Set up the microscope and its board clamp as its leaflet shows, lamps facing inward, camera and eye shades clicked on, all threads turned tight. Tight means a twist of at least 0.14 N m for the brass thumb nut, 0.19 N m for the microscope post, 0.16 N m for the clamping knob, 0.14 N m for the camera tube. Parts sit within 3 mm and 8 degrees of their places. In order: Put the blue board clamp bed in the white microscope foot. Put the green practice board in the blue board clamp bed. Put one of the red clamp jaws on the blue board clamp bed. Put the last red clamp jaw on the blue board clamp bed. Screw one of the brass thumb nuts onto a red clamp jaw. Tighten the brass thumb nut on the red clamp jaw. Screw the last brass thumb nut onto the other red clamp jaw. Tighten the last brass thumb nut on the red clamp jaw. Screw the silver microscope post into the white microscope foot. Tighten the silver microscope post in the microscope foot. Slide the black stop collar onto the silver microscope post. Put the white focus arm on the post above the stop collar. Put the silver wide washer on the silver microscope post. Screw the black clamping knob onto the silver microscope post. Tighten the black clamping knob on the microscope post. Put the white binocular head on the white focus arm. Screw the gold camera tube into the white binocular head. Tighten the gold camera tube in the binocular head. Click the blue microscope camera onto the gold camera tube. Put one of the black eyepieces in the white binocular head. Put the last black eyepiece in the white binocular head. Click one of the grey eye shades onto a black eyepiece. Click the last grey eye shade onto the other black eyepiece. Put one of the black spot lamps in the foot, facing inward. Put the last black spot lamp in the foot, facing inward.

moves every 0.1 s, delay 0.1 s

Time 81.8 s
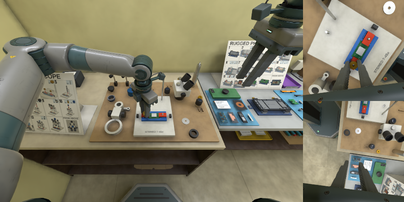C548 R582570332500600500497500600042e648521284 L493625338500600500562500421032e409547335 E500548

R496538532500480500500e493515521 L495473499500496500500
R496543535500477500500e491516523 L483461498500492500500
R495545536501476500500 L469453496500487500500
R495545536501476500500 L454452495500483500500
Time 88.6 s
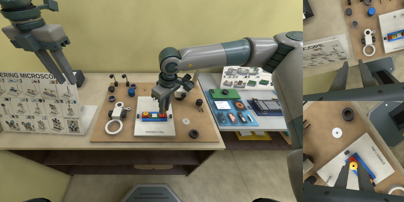C548 R516620337501600500428500430024e600543331 L427569332500600500599500489032e356523290 E500548

hold
hold
hold
R501501499
R501502499
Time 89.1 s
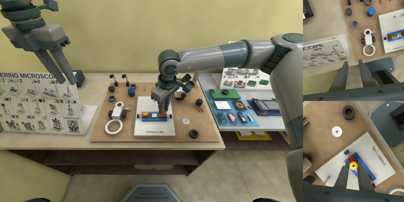C548 R516621338501600500429500430024e600543331 L427569332500600500599500489032e356523290 E500548

R501504499
R501505499
R501506499
R501507499e501502500
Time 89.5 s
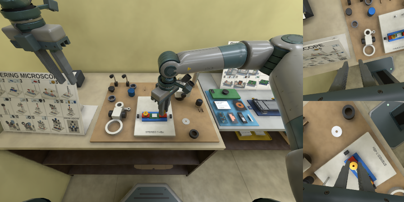C548 R516623338501600500429500430024e600544332 L427569332500600500599500489032e356523290 E500548

R501507499
R501507499
R501505499
hold
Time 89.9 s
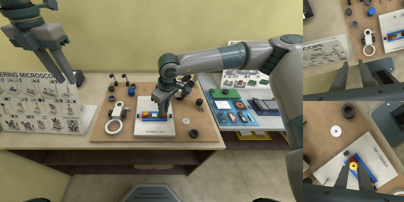C548 R516624338501600500429500430024e599544332 L427568332500600500599500489032e356522290 E500548

hold
hold
R500501499500523501500
R500500499500547501500
R500500499500566501500
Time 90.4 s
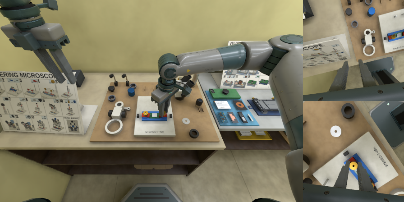C548 R516624338500600500422500437024e600544332 L427568332500600500599500489032e356522291 E500548

R501500499500574500500e501499500
R501500499500577500500
R501500499500578500500
R501500499500578500500
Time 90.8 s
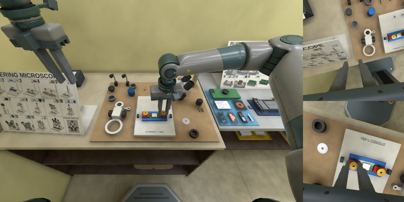C548 R516625338500600500400500510024e600544332 L427568332500600500599500489032e356522290 E500548

R501500499500578500500
R500500499501578500500e498499501
R501500499501578500500
R501500499501578500500
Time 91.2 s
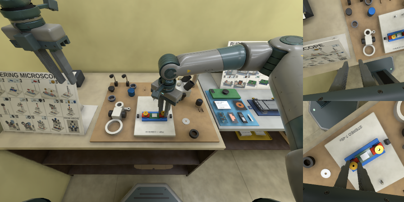C548 R516625338500600500441500581024e600545332 L427569332500600500599500489032e356522290 E500548

R501500499500578500500e499498500
R501500499500577501500
R501500499500577500500
R501500499500577500500
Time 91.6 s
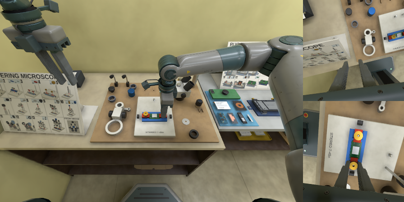C548 R516625338500600500520500598024e600544332 L427569332500600500599500489032e356523290 E500548

R501500499500578500500
R501500499501578500500e500499500
R501500499500578500500
R501500499500578500500
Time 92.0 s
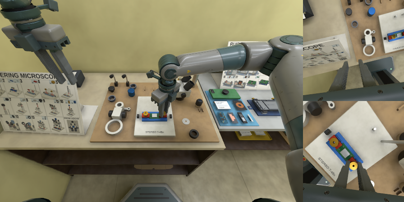C548 R516625338500600500591500542024e600544331 L427569332500600500599500489032e356523290 E500548

R501500499500578500500
R500500499500578500500e498500501
R500500499500578500500
R500500499500577500500
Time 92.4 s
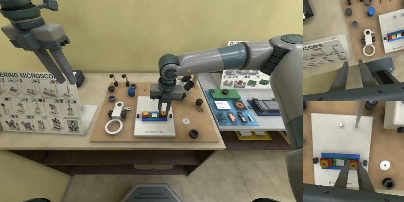C548 R516626337500600500592500460024e600544331 L427569332500600500599500489032e356523290 E500548

R500500499500577500500e500497500
R501500499500576500500
R501500499500559500500 L501499499
R501500499500537500500
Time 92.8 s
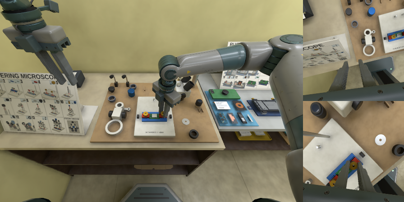C548 R516625338500600500543500410024e600543331 L427569332500600500599500489032e356523290 E500548

hold
hold
hold
hold
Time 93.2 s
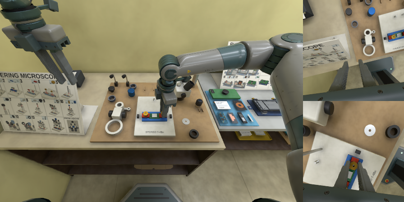C548 R516625338500600500521500402024e600543331 L427569332500600500599500489032e356523291 E500548

R500500499500500500510
R500500499500496500509
R500500499500478500500
R501499500500457500500
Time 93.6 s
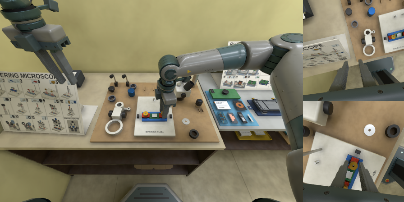C548 R516626337500600500526500403033e599543331 L427569332500600500599500489032e356523290 E500548

R501499499500440500500
R501499499500431500500e501500500
R501499499500428500500
R501499499500427500500
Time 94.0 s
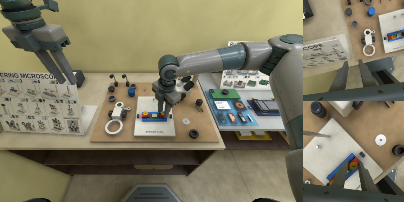C548 R516625337500600500575500433033e599544332 L427569332500600500599500489032e356523290 E500548

R501499499500427500500
R501499499500427500500e501501500
R501499499500427501500
R501499499500427501500
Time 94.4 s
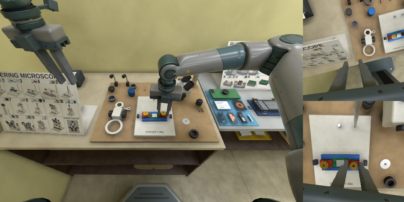C548 R516625337501600500600499506033e599544332 L427569332500600500599500489032e356523290 E500548

R501499499500427501500
R501499499500427500500e501500500
R501500499500427500500
R500499499500427500500
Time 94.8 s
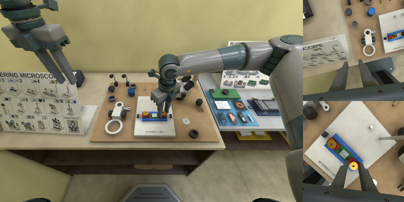C548 R516625337500600500566500575033e600544331 L427568332500600500599500489032e356522290 E500548

R500499499500427500500
R500499500500427500500e499501501
R501500499500427500500
R501500499500427500500
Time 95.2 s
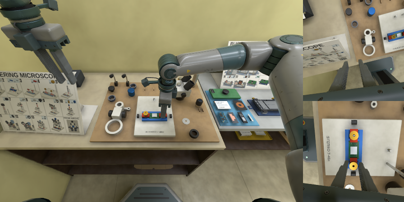C548 R516625338500600500494500600033e599544332 L427569332500600500599500489032e356522290 E500548

R501500499500427500500
R501499499500427500500e500502500
R501499499500427500500
R501499499500427500500
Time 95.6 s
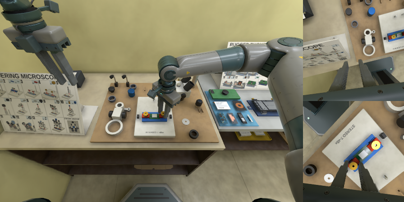C548 R516626338500600500425500566033e599546332 L427569332500600500599500489032e356523290 E500548

R501499499500427500500e499500500
R501499499500427500500
R501499499500427500500
R501499499500427500500
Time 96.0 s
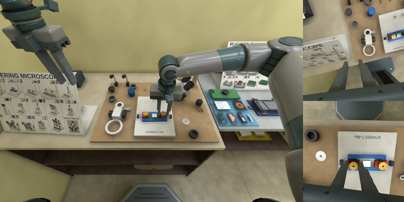C548 R516625338500600500401500484033e600545332 L427569332500600500599500489032e356523290 E500548

R501499499500427500500e500501500
R501499499500427500500
R500499499500427500500
R500499499500430500500
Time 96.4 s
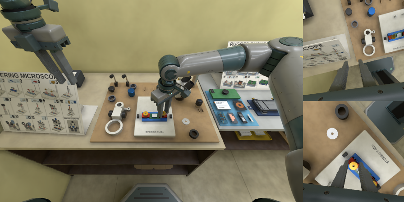C548 R516625337500600500434500425033e600546331 L427569332500600500599500489032e356523290 E500548

R500499500500449500500
R501499500500470500500
hold
hold
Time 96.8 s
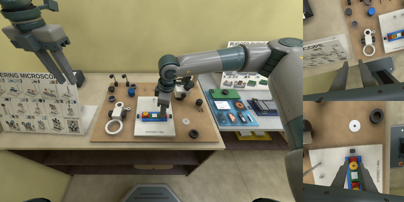C548 R516625338500600500483500402033e600546332 L427569332500600500599500489032e356523290 E500548

hold
hold
R501500499500500500482
hold
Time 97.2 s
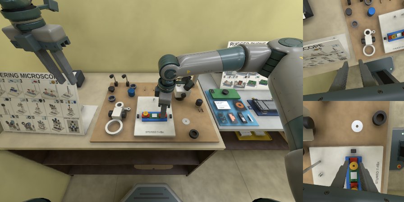C548 R516625338500600500484500401026e600546332 L427569332500600500599500489032e356523290 E500548

hold
hold
R501500499501504500500e500497500
R501500499501523500500e500497500
R501500499501546500500
